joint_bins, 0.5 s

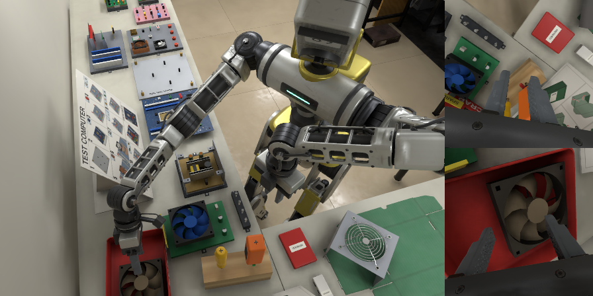R joints 63 7 -41 38 -124 69 -130, 658 -91 61, 28 38 -88, 51 72 47, 66. L joints 141 30 -124 121 127 -68 65, 333 107 266, 0 0 -100, 10 99 0, 25. Torso joints 420. Base. Camera 716 299 996, -43 -42 -80, -69 72 -1

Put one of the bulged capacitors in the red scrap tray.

121 167 133 219 143 179 160 76 128 127 128 128 128 128 128 58 128 128 128 128
